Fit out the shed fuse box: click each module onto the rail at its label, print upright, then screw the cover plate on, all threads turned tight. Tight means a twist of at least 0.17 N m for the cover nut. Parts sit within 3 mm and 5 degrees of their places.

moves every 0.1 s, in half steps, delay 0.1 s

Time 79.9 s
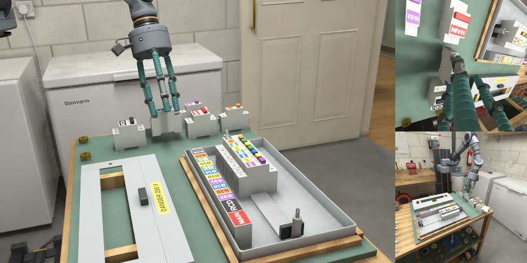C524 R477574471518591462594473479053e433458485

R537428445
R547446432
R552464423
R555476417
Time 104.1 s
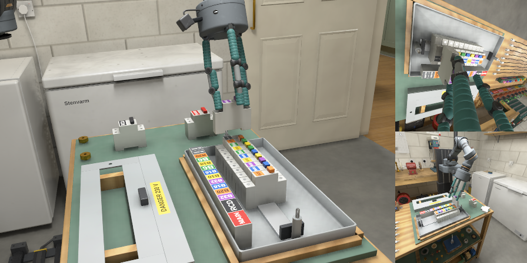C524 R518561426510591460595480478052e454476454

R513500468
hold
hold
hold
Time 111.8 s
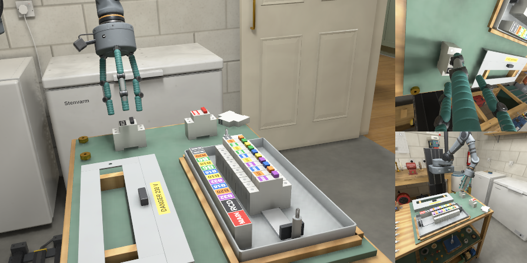C524 R452578470511591459596479479066e426459481

R507536483
R503522490
hold
R500500500
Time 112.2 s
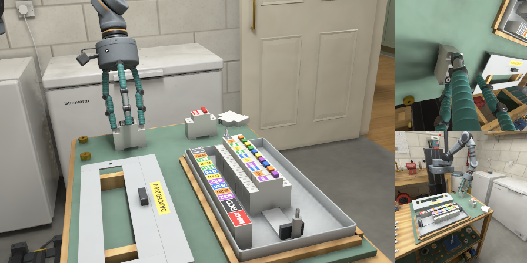C524 R453584467511591459596479479066e429462481

hold
R500500500500500500477
R500500500
hold
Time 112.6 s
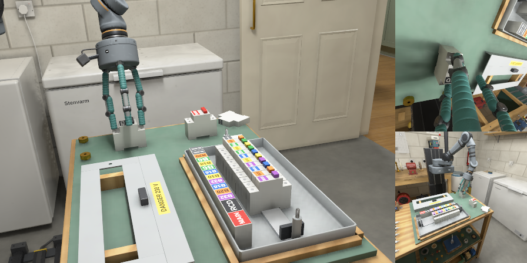C524 R453584467511591459596479479062e429462481

hold
hold
hold
hold
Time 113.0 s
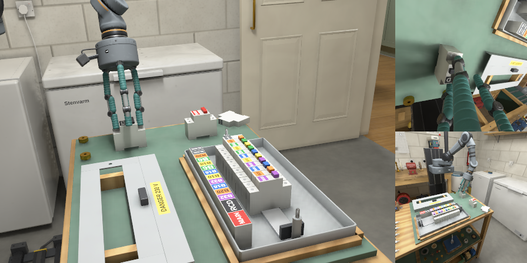C524 R453584467511591459596479479053e429462481

hold
hold
hold
R500474498
R505444495
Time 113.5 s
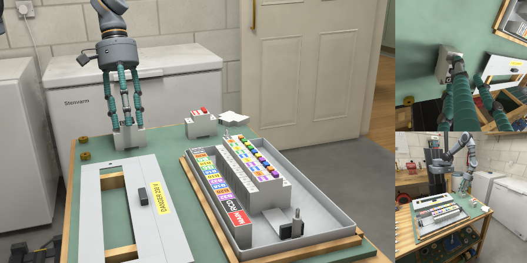C524 R453584467511591459596479479053e428460480

R515422482
R528416466
R544428450
R558444438
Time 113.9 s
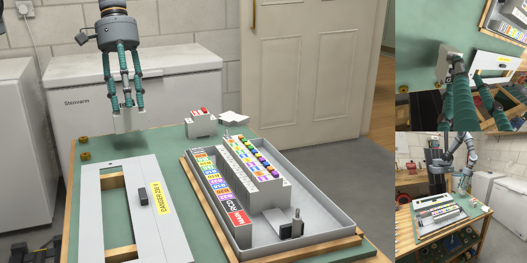C524 R458567462511591460596479479053e424450468

R565464431
R568476427
R568486425
R570494424
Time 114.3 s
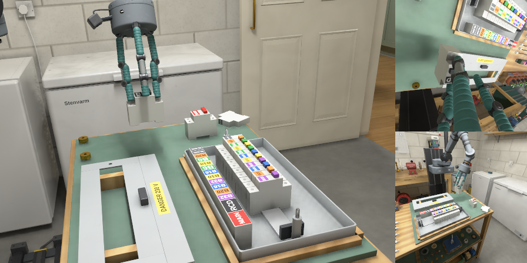C524 R472560446511591460596480479053e431449455

R570498424
R570498424
R570498424
R570498424
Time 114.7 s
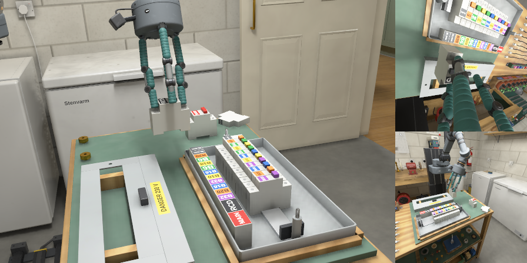C524 R487559429510591459596480479053e440452445

R570498424
R570498426
R570498426500500498500
R570498426
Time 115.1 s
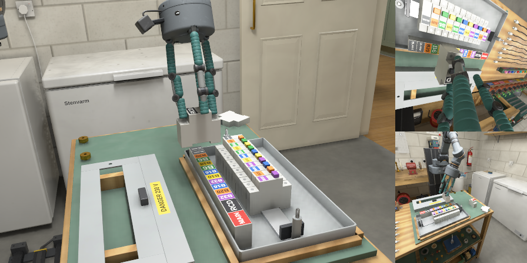C524 R503559413510591459596480479053e449458434

R570498426
R570498424
R570498424
R570502426
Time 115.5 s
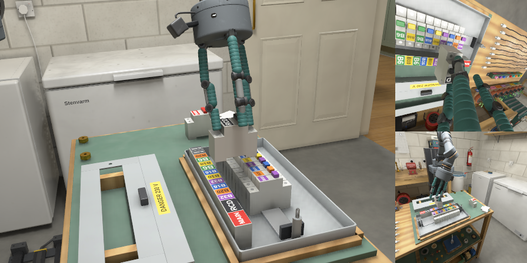C524 R518560396510591460596480478053e459467422

R563514435
R555530446
R535548467
R518562487
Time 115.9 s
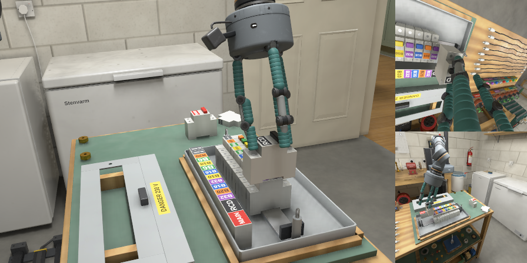C524 R530565382510591460596480478053e466482414

R508562499
R502552502
R500530502
hold
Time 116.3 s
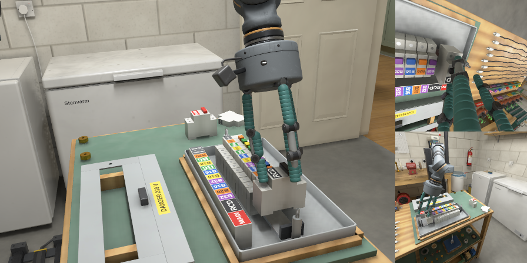C524 R531577381511591459596479479053e468489414

R500498502
hold
hold
hold
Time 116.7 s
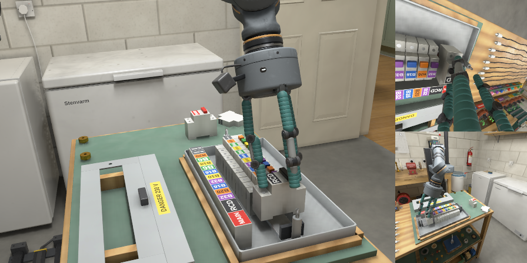C524 R532578381511591459595479479053e468489414

hold
R498498502
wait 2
R500498500
hold
R499504504
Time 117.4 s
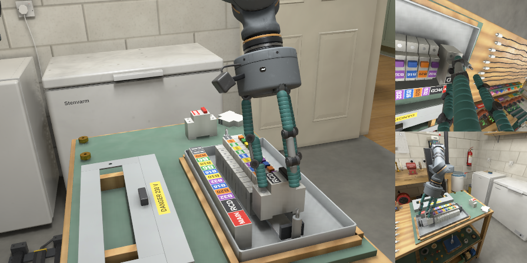C524 R531577381511591459595479479053e468488414

R498516510500502500500
R498524512
R499524508
R497520504
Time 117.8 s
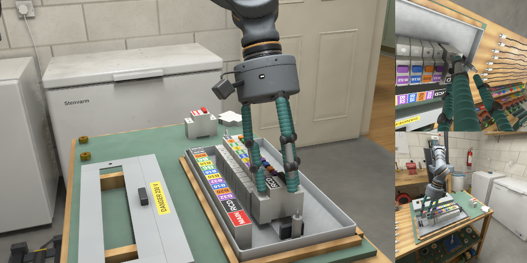C524 R531582383510591459595479478053e469491416

R498518500
R500522500
R500530500
R500532500
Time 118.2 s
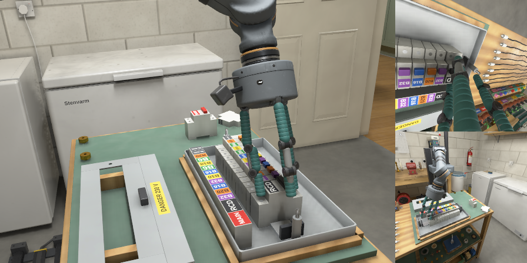C524 R531583383511590459595478478053e469493416

hold
hold
R500516498502500500513
R500498502500500500500
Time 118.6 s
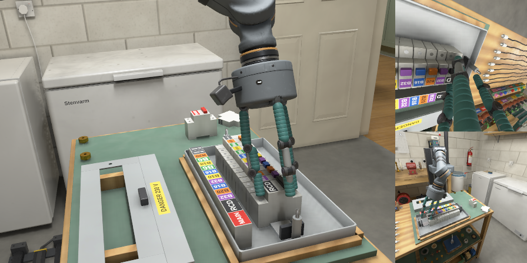C524 R530584384511591459595479478056e469492416

R498472510
R490452523
R478458553500500498500
R469476584500500498500
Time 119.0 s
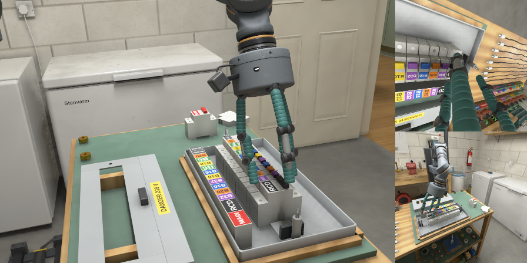C524 R528576389512590459595478478066e467483420

R466490602
R466496604500500500500
R464500604
R462502601502500498500
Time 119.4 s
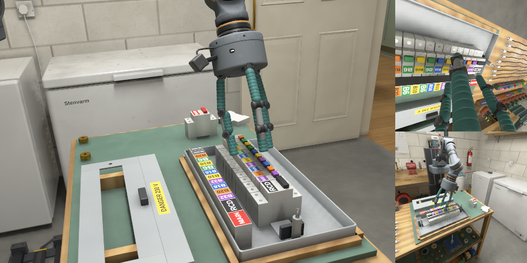C524 R521575412513590459595477479066e462476435

R464500604e477486573
R464500604
R464500604500500500500
R466502602500500498500
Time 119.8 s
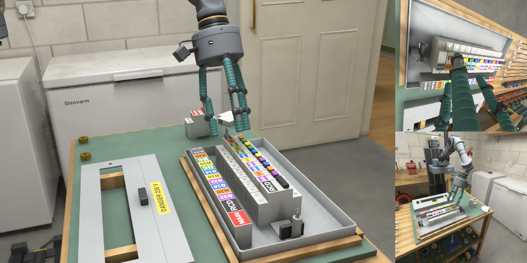C524 R513575435514590460595475479066e457473450

R466502602
R464500602
R464500602502500498500
R464500602
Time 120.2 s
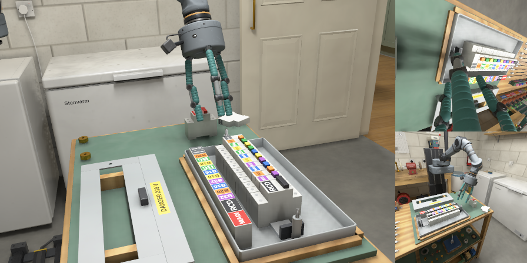C524 R506575457516590460594474478066e451474464

R464500602
R466502602500500498500
R471502587
R478500567
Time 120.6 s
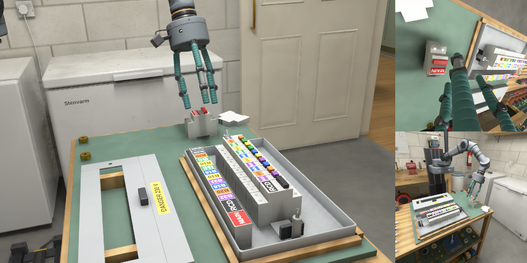C524 R499575478517590460594473478066e445478478

R488500537502500500500
hold
hold
hold
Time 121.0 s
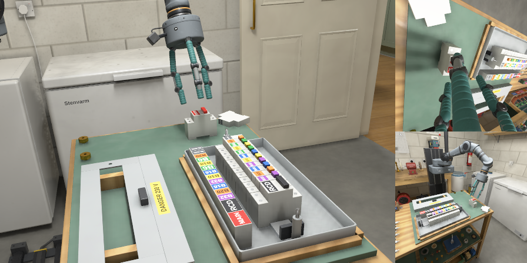C524 R497575483517590461594473478066e444479480

hold
R503518492
R509536483
R513542480500498500500
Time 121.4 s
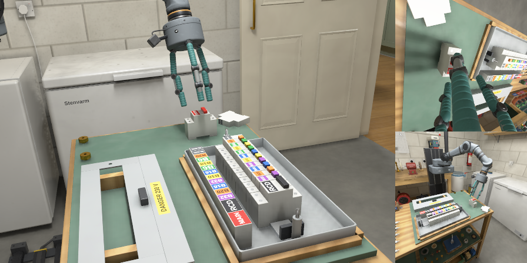C524 R498579481517590461594473478066e445481480

R511536481
R504522488
R501508496
hold
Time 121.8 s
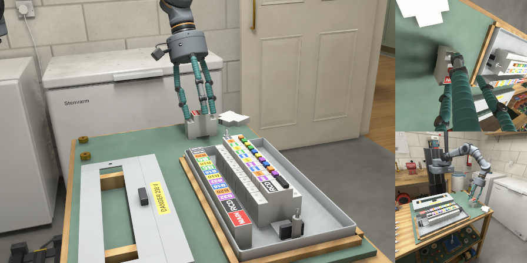C524 R499584479517590461594473479066e447483479

hold
R502500500500500498477
hold
R500500502500500500500
hold
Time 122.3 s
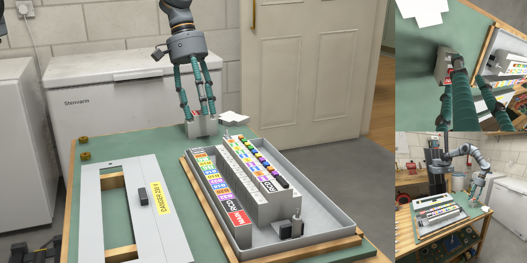C524 R499584479518590461594472479055e447483479

R500500500
hold
hold
hold
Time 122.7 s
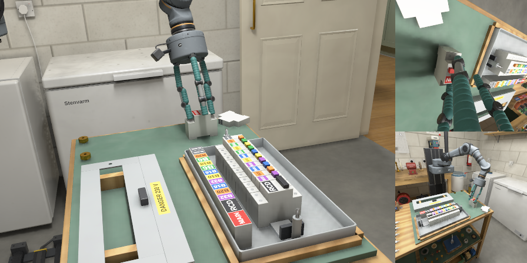C524 R499584479518590461594472479053e447483479

R500472498
R501442494
R505418479
R510410459
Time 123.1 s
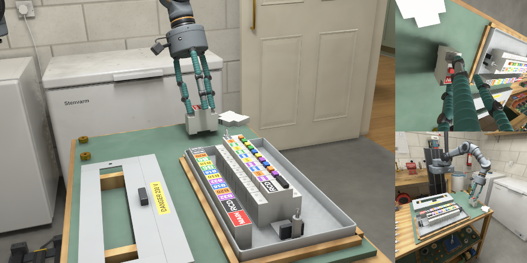C524 R500576478518590461594473479053e445476476

R520420436
R527440419
R530458408
R531472404
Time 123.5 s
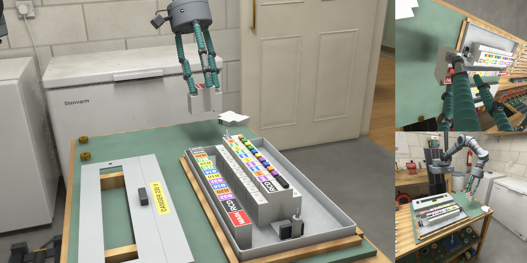C524 R504561463518590461594473479053e446466464

R531482402
R532490400500502500500
R532496398
R534498398
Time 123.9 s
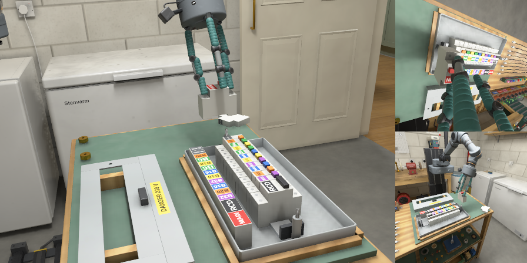C524 R511557441517591461594473478053e450463450

R534498400
R534498400
R532498400
R532498398
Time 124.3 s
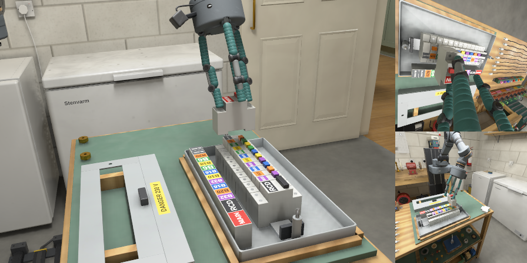C524 R518557419517591461594473478053e454464436

R534500400
R533500402
R532498400
R532500400498502498500
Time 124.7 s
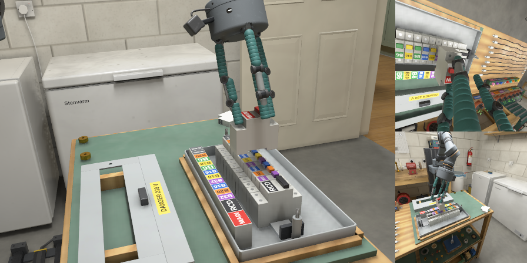C524 R525558397517591461594473478053e459468422

R531510404
R529522413
R522540437
R514554462
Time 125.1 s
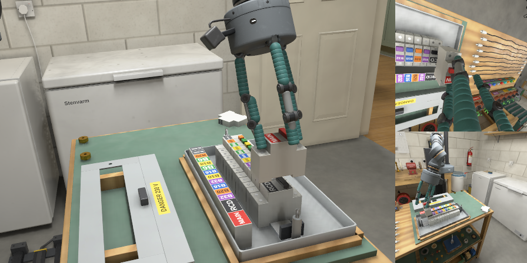C524 R532561376516590461593473477053e464477410

R509558483
R503552496
R500532502
hold
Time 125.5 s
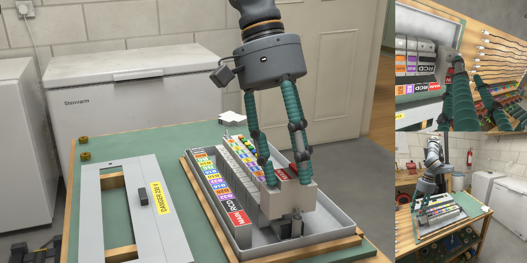C524 R533573373517590460593473477053e466483409

hold
hold
R500500502
R499502506
